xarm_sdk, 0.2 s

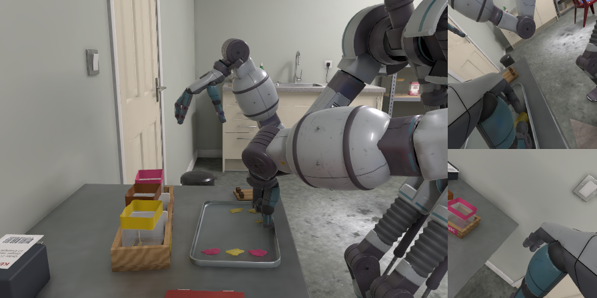R 667 -189 209, 0 0 -100, 100 0 0, 119, tips 21 -14 152, 30 130 154, 6 130 155. L 525 190 7, 0 -2 -100, 5 100 -2, 8, tips 24 -36 133, 27 -76 135, 9 -54 89. Base. Camera 713 1006 418, -10 -96 -26, -99 10 0
right.set_servo_cartesian([667.3, -189.4, 209.3, -180.0, 0.0, 90.0])
right.set_gripper_position(850)
right.move_thumb(21.3, -13.5, 151.9)
right.move_index(30.0, 129.6, 153.6)
right.move_middle(5.7, 130.3, 154.5)
left.set_servo_cartesian([524.7, 190.2, 7.1, -178.7, -0.1, 177.2])
left.set_gripper_position(58)
left.move_thumb(24.1, -36.2, 132.8)
left.move_index(26.5, -75.8, 134.6)
left.move_middle(8.9, -53.6, 89.0)
base.move(0.0, 0.0, 0.0)

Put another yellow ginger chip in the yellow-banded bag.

right.set_servo_cartesian([667.1, -189.3, 209.5, -180.0, 0.0, 90.0])
left.set_servo_cartesian([524.7, 190.1, 30.5, -178.6, 0.0, 177.2])
left.set_gripper_position(28)
left.move_thumb(24.2, -39.1, 131.8)
left.move_index(26.5, -73.0, 133.6)
left.move_middle(8.9, -53.7, 85.0)
base.move(0.0, -0.1, 0.0)
